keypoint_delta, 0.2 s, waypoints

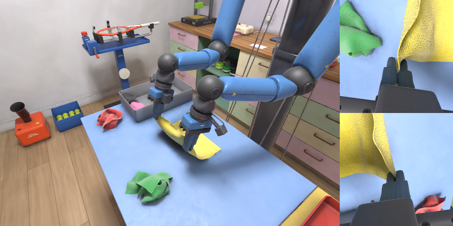R -71 489 609, -24 95 -20, -72 -32 -62, 2. L 47 490 436, -27 95 -15, 84 31 44, 5. Base. Camera 607, -2 62 79, 100 3 0

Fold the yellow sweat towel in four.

R498501499497499498504502503 L498501499496499497505502502 B500500500
